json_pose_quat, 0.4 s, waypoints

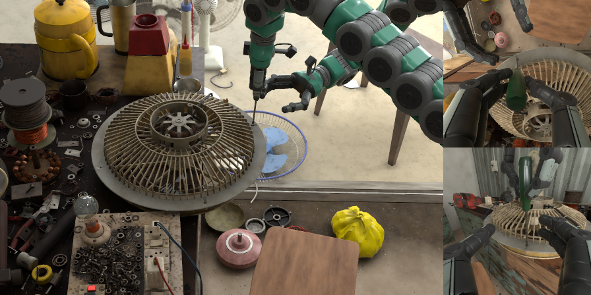R 738 -89 136, 50 87 1, 86 -50 4, 66, tips 0 -42 145, 12 40 146, -12 41 147. L 780 -52 189, 4 -4 -100, -27 96 -5, 12, tips 0 17 145, 12 -14 146, -12 -10 146. Camera 435 1195 1163, 24 -70 -67, -94 -35 3
{"right": {"position": [0.738, -0.089, 0.136], "rotation": [0.341, -0.602, -0.366, -0.622], "gripper": 0.066, "thumb": [0.000, -0.042, 0.145], "index": [0.012, 0.040, 0.146], "middle": [-0.012, 0.041, 0.147]}, "left": {"position": [0.780, -0.052, 0.189], "rotation": [0.019, -0.135, 0.990, -0.023], "gripper": 0.012, "thumb": [0.000, 0.017, 0.145], "index": [0.012, -0.014, 0.146], "middle": [-0.012, -0.010, 0.146]}}

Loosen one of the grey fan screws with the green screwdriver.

{"right": {"position": [0.738, -0.089, 0.135], "index": [0.012, 0.041, 0.146]}, "left": {"position": [0.782, -0.055, 0.192], "gripper": 0.000, "thumb": [0.000, -0.002, 0.136], "index": [0.012, 0.001, 0.139], "middle": [-0.012, 0.004, 0.140]}}
